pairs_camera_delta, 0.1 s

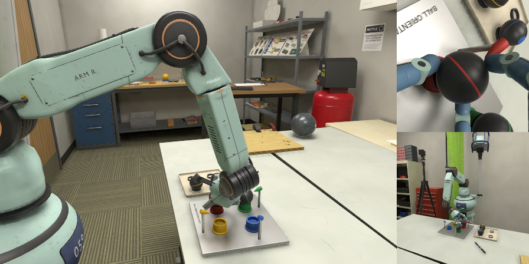R 65 216 860, -14 41 90, 77 -52 35, 49, tips 0 -34 146, 29 16 146, -26 15 146. Base. Camera 522, -2 -96 -29

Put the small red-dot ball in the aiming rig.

position x=+0 y=+0 z=+0 rotation rx=-0.1 ry=+0.0 rz=+0.0 grip=-15 thumb thumb_x=+0 thumb_y=+2 thumb_z=+0 index index_x=-3 index_y=-2 index_z=+0 middle middle_x=+2 middle_y=-2 middle_z=+0 | base forward=+0 left=+0 turn_left=+0.0
